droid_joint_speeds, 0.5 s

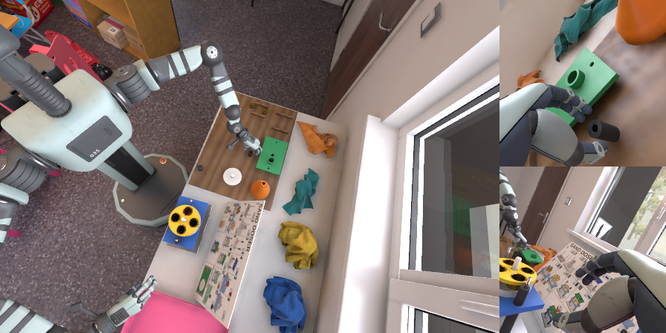R joints 106 54 38 71 -38 -61 -52, 534 -238 1006, -15 64 -75, 48 71 51, 50, tips 13 8 105, 20 71 105, 5 71 105, -8 34 55. L joints 113 68 29 103 25 29 -44, 477 430 798, 0 0 -100, -93 -38 0, 36, tips 13 -15 104, 20 -64 105, 5 -64 105, -8 -34 55. Torso joints 728. Base. Camera 677 -5 1829, -14 33 -93, 79 60 10

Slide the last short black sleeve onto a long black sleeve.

[0.00, 0.00, 0.00, 0.00, 0.00, 0.00, 0.00, 0.38, 0.000, 0.000, 0.000, 0.000, 0.000, 0.000, 0.000, 0.000, 0.000, 0.000, 0.000, 0.000, -0.12, -0.06, -0.01, -0.06, -0.12, 0.01, 0.01, 0.57, 0.000, -0.003, 0.000, 0.000, 0.003, 0.000, 0.000, 0.003, 0.001, 0.000, 0.000, 0.000, 0.000, 0.000, 0.000, 0.000]
